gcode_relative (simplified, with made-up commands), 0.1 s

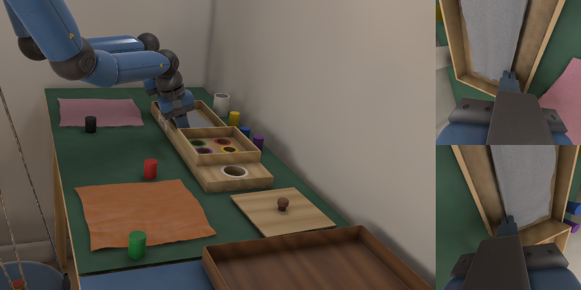R 563 91 18, 34 1 -94, 94 3 34, 2. L 558 291 20, 34 1 -94, -94 -2 -34, 2. Base. Camera 163 -1177 563, 34 85 -39, 94 -33 11

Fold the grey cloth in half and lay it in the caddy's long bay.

T1 G91 G1 X0.0 Y0.4 Z0.5 A-0.2 B0.0 C0.0 S12.4
T2 G91 G1 X0.0 Y-0.2 Z-0.4 A0.0 B0.0 C0.2 S12.4
